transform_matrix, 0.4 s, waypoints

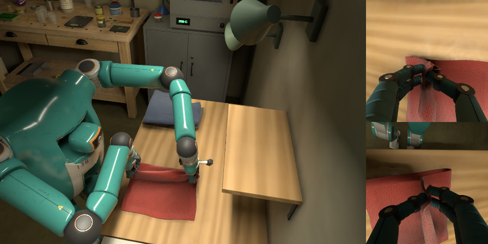R 266 89 892, -4 27 -96, -21 94 28, 0, tips 0 -7 142, 12 9 145, -12 10 145. L 504 158 890, 6 29 -95, 24 -93 -27, 1, tips 0 6 141, 12 -11 145, -12 -13 146. Base. Camera 682 -506 1783, -25 71 -66, 93 35 3
right matrix: -0.977 -0.210 -0.044 0.266 -0.214 0.937 0.274 0.089 -0.016 0.277 -0.961 0.892; gripper: 0.000; thumb: 0.000 -0.007 0.142; index: 0.012 0.009 0.145; middle: -0.012 0.010 0.145
left matrix: 0.970 0.235 0.065 0.504 0.207 -0.934 0.291 0.158 0.129 -0.269 -0.955 0.890; gripper: 0.001; thumb: 0.000 0.006 0.141; index: 0.012 -0.011 0.145; middle: -0.012 -0.013 0.146
base: 0.000 0.000 0.000

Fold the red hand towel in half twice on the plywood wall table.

right matrix: -0.977 -0.211 -0.045 0.274 -0.214 0.923 0.320 0.048 -0.026 0.323 -0.946 0.861; thumb: 0.000 0.012 0.130; index: 0.012 -0.009 0.136; middle: -0.012 -0.009 0.136
left matrix: 0.972 0.230 0.050 0.511 0.200 -0.920 0.337 0.123 0.123 -0.318 -0.940 0.860; gripper: 0.000; thumb: 0.000 -0.012 0.130; index: 0.012 0.008 0.136; middle: -0.012 0.007 0.135
